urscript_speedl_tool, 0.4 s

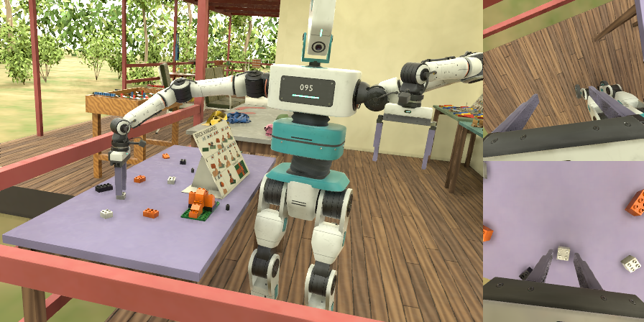R -447 580 1567, 0 100 1, 2 1 -100, 52. L 498 292 1195, 0 100 0, -91 0 42, 128. Base. Camera 618, 2 26 96, 100 -7 0

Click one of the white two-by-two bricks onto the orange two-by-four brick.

speedl(in_tool([0.000, 0.000, 0.040, 0.00, 0.00, 0.00]), a=5) # right
rq_move(150) # right
speedl(in_tool([0.000, 0.000, 0.000, 0.00, 0.00, 0.00]), a=5) # left
rq_move(0) # left
set_base([0.000, 0.000, 0.000])
